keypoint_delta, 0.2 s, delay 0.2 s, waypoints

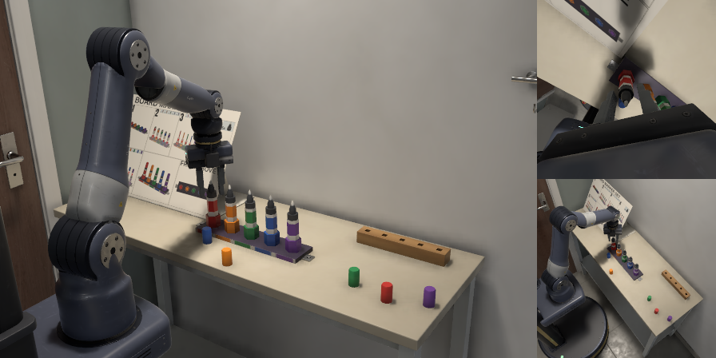R -163 585 1423, 0 100 0, 96 0 29, 39. Base. Camera 693, -1 37 93, 100 3 0

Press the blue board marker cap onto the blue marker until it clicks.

R499480499501501501501500501 B500500500
